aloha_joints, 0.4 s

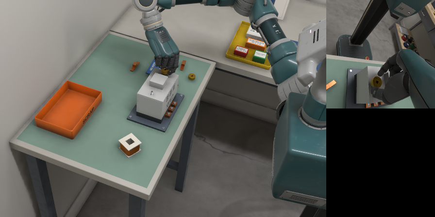R joints 124 55 -124 85 142 -104 -115, 453 -272 130, 0 0 -100, -78 62 0, 16, tips 15 25 124, 15 65 124, 7 46 63, -10 43 56, -22 42 51. Torso joints 527. Base. Camera 295 740 977, 11 -70 -71, -97 -22 7
[2.167, 0.956, -2.158, 1.478, 2.481, -1.813, -2.000, 0.16, 0.015, 0.025, 0.124, 0.015, 0.065, 0.124, 0.007, 0.046, 0.063, -0.010, 0.043, 0.056, -0.022, 0.042, 0.051, 0.527, 0.000, 0.000, 0.000]

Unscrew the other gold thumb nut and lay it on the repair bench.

[2.229, 1.248, -2.081, 1.702, 2.366, -1.395, -1.178, 0.19, 0.015, 0.024, 0.124, 0.015, 0.068, 0.125, 0.007, 0.045, 0.069, -0.010, 0.041, 0.062, -0.022, 0.041, 0.055, 0.527, 0.000, 0.000, 0.000]
